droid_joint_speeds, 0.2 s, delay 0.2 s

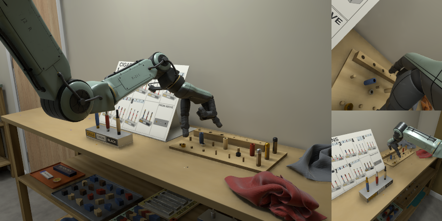R joints -26 20 83 -32 -73 18, 679 175 76, 6 -34 -94, 100 6 4, 82, tips 19 -13 147, 20 125 148, 8 52 89, -13 49 80. Torso joints 766. Camera 134 -702 414, 41 88 -26, 90 -43 -4

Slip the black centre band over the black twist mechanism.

[0.04, 0.00, 0.02, -0.18, -0.17, 0.48, 0.49, 0.001, 0.038, 0.001, 0.004, -0.033, 0.002, 0.000, 0.000, 0.000, 0.000, 0.000, 0.000, 0.000]
